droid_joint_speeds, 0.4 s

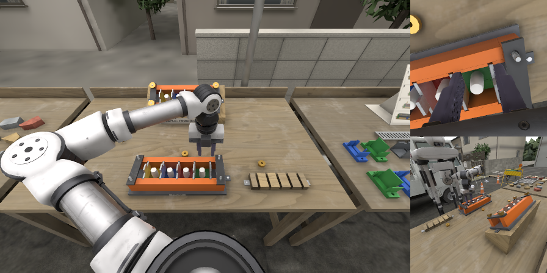R joints -63 100 83 124 77 91 -60, 629 -4 112, -1 0 -100, -4 -100 0, 36. Torso joints 599. Base. Head 0 45. Camera 251 0 573, 71 0 -71, 0 -100 0

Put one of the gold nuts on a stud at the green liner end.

[-0.09, -0.13, 0.19, -0.45, 0.22, -0.05, 0.71, 0.58, 0.000, 0.000, 0.000, 0.000, 0.00, 0.00]
